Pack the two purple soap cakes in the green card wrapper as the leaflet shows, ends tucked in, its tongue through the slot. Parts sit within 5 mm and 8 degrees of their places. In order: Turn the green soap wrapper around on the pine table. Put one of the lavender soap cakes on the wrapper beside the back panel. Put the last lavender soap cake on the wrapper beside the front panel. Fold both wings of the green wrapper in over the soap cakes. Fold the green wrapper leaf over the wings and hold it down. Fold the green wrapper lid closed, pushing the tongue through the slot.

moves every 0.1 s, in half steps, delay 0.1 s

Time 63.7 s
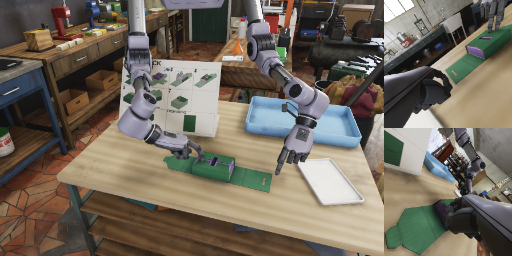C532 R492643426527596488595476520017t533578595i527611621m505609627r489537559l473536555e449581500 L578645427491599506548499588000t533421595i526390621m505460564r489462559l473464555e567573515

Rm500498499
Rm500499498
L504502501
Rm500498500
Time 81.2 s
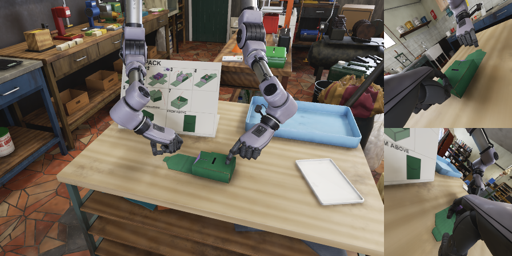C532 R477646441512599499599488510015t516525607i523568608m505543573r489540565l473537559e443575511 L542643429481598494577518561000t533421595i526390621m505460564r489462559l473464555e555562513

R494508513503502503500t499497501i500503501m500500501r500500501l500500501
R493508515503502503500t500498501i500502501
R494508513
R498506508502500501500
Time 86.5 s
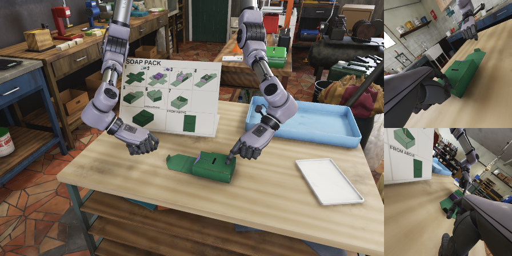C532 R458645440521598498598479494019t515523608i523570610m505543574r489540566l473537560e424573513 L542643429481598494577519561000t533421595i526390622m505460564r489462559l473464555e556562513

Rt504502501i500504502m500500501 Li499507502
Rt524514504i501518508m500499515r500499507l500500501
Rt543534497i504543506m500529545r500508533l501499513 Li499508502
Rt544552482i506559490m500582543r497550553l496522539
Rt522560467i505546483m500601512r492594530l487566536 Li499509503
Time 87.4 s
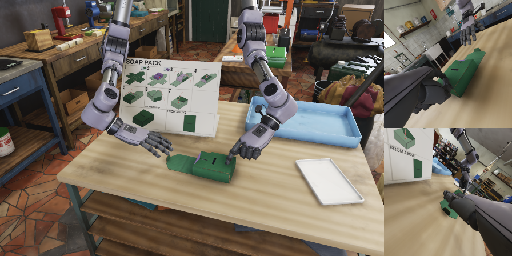C532 R458645440521598498598479494028t560600576i530639601m505647609r480641602l457615593e424573513 L542643429482598494577518561000t533421595i527389621m505460564r489462559l473464555e556562512

Rt493489513i498487512m500425514r505446522l505478512
Rt485483516i497476517m500399476r509403498l514436507 Li499510504
Rt477484512i498481512m500424442r507412455l516423473
Rt482489506r503453443l510449452
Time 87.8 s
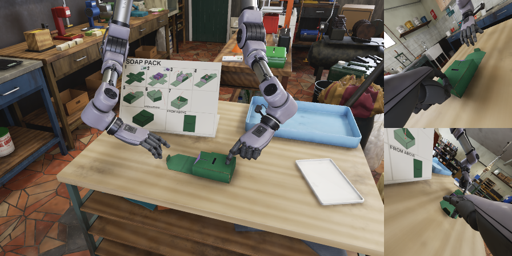C532 R458645440521598498598479494000t553590589i528625613m505569619r486583620l463587604e424573513 L542643429482598494577518561000t533421595i527389621m505460564r489462559l473464555e556562512

Rt490489501i500496502
Rm500500493r500500489l500499487
Rt497490495i500496502r500501494l500500496 Li499510503
R498518501r500501495
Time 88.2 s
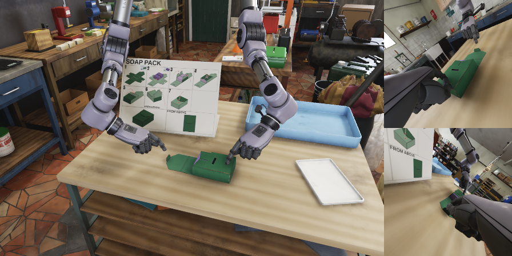C532 R458645440521598498598479494000t535587596i527614619m505540565r489536563l473536557e424573513 L542643429481598494577518561000t533421595i526390621m505460564r489462559l473464555e556562513

R496548499t499496500l500501498
R499552498
R503534497
R507514498
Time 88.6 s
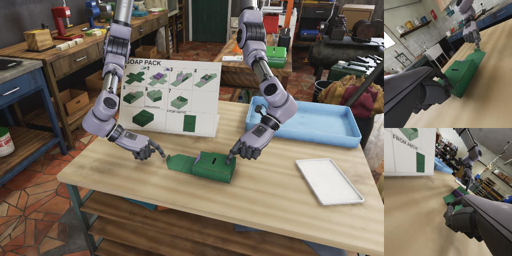C532 R457653440521598499598479494000t533578594i526610621m505540564r489537558l473536555e427572508 L542643429481598494577518561000t533421595i526390621m505460564r489462559l473464555e556562513

R511506499
R511504499i500499501
R511502497i500498501
R511500499
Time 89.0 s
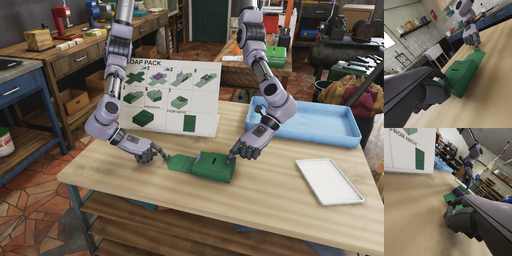C532 R459654438522598498597478494000t533578595i527611621m505540564r489537558l473536555e430571506 L542643429481598494577519561000t533421595i526390621m505460564r489462559l473464555e556562512

R508498500i500498501
R506494500
R504490501i500501500
R504482499500500500500
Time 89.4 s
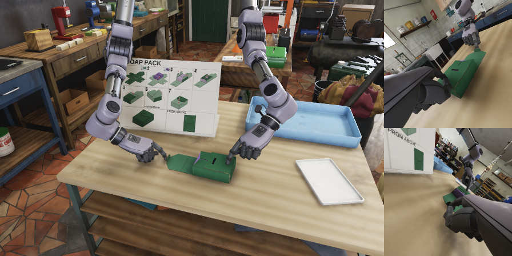C532 R460653438521598499598478495000t533578595i526607622m505540564r489537558l473536555e430572507 L542643429481598494577519561000t533421595i526390621m505460564r489462559l473464555e556562513

R507472498
R514464496i500504499
R520464496
R526466491i500504498
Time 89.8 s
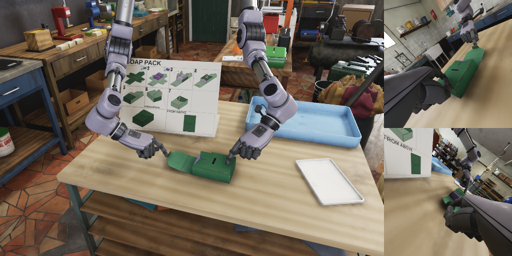C532 R461648438521598499598479495000t533578595i526605623m505540564r489537558l473536555e429572509 L542643429481598494577519561000t533421595i526390621m505460564r489462559l473464555e556562513

R533470489i501508497
R511488497i501510496
R466512515
R445536523
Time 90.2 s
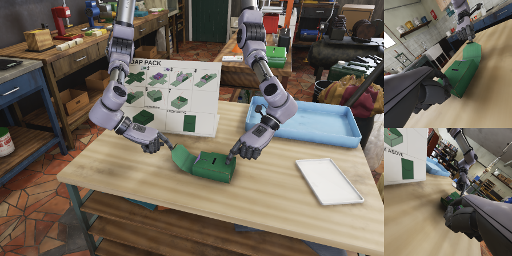C532 R466642436522598498598478495000t533578595i526610621m505540564r489537558l473536555e430573511 L542643429481598494577518561000t533421595i526390621m505460564r489462559l473464555e556562513

R464558516 Li499510503
R488554507i500498501
R499524504i500497501
Ri500497501
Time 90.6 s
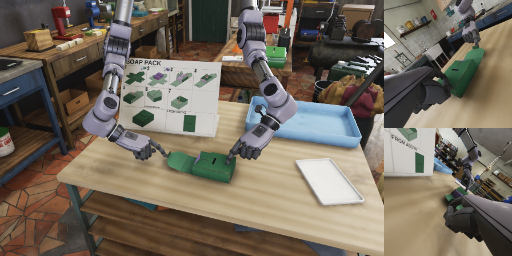C532 R458652439522598499597478495000t533578595i527613620m505540564r489537558l473536555e428572508 L542643429482598494577518561000t533421595i526390621m505460564r489462559l473464555e556562513

hold
R499502502
hold
hold
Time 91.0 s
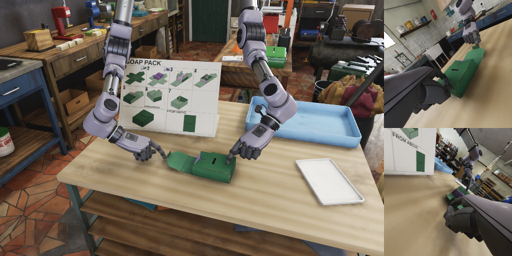C532 R458653439522598499598478495000t533578595i527611621m505540564r489537558l473536555e428572508 L542643429482598494577518561000t533421595i526390621m505460564r489462559l473464555e556562512

R512502495
R524502491
R526488489
R521476494
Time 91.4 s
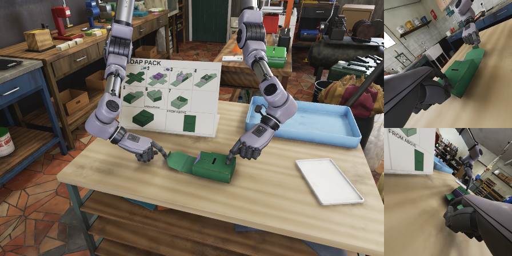C532 R461653438522598499597478495000t533578595i526610621m505540564r489537558l473536555e430572507 L542643429482598494577518561000t533421595i526390621m505460564r489462559l473464555e556562512

R521474494
R525478493
R532496491
R537516488
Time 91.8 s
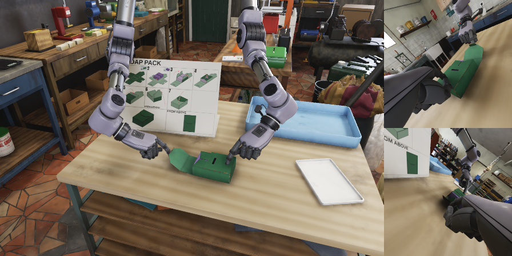C532 R466647436522598498598478495000t533578595i526609622m505540564r489537558l473536555e433572507 L542643429481598494577518561000t533421595i526390621m505460564r489462559l473464555e556562513

R537524488i500502500
R535520488
R533506489i500501500
R530492490
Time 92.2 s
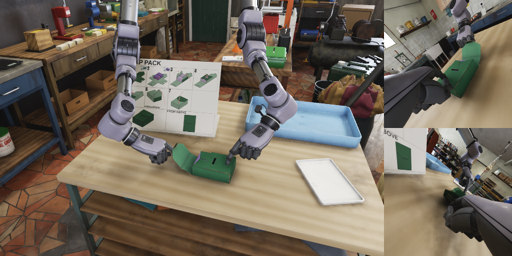C532 R473652433522598499597478495000t533578595i527611621m505540564r489537558l473536555e439571502 L542643429482598494577518561000t533421595i526390621m505460564r489462559l473464555e556562513

R530484490
R533478489
R535480490i500501499
R532482491
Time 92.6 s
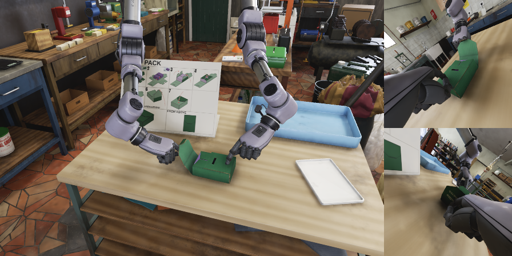C532 R481648430522598498598478495000t533578595i526610622m505540564r489537558l473536555e445571501 L542643429482598494577518561000t533421595i526390621m505460564r489462559l473464555e556562512

R521480494 Li499510504
R513476498
R508474500i500503498
R507474498i500504498 Li499509503
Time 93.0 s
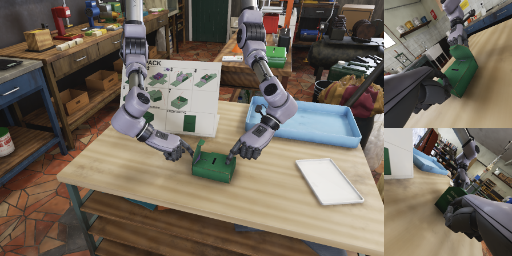C532 R485643429521598498598479495000t533578595i526609622m505540564r489537558l473536555e446572503 L542643429481598494577518561000t533421595i526390622m505460564r489462559l473464555e556562513

R511478497
R516484495i500502499
R518494495
R519500493i500501500
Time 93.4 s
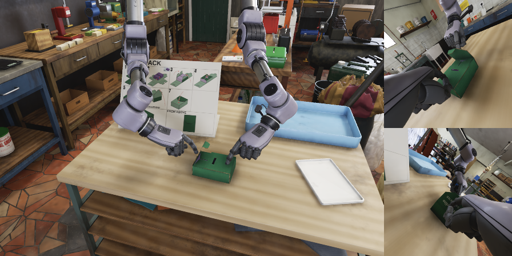C532 R488638428521598499598479495000t533578595i526609621m505540564r489537558l473536555e448572503 L542643429481598494577519561000t533421595i526390622m505460564r489462559l473464555e556562513

R518506495
R513508498 Li499508502
R506508500i500503499
Ri500504499 Li499509503
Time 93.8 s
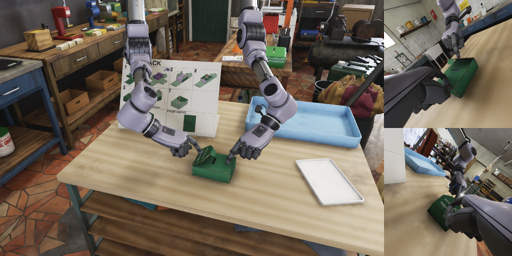C532 R491639427522598499597478495000t533578595i526609621m505540564r489537558l473536555e450571501 L542643429481598494577518561000t533421595i526389621m505460564r489462559l473464555e556562513

hold
Ri500503499
hold
Ri500501500
hold
Ri500500501 Li499510503
Ri500501500
Ri500499500
